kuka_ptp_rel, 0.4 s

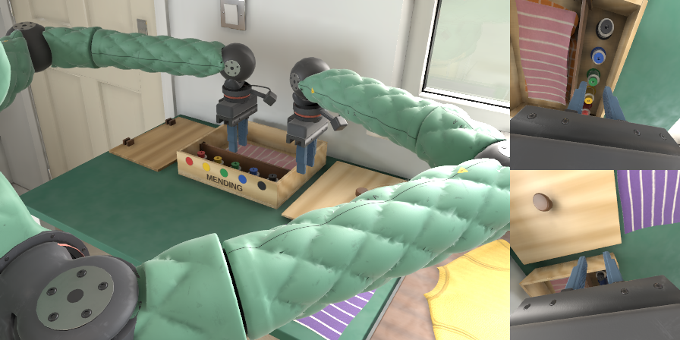R joints 102 42 -98 105 -82 88 -26, 760 -154 118, 1 0 -100, -100 1 -1, 31. L joints 100 32 -95 102 98 -88 -21, 762 38 118, 0 0 -100, -100 0 0, 31. Torso joints 490. Base. Camera -142 -595 671, 73 47 -50, 54 -84 0

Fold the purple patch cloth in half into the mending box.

R: PTP_REL {A1 0.26, A2 7.48, A3 -0.42, A4 7.05, A5 -0.67, A6 0.21, A7 -0.38}
R: GRIP(33.9)
L: PTP_REL {A1 -0.51, A2 -3.76, A3 0.53, A4 3.82, A5 -0.54, A6 0.65, A7 7.65}
L: GRIP(34.0)
SET_torso({t1 0.9})
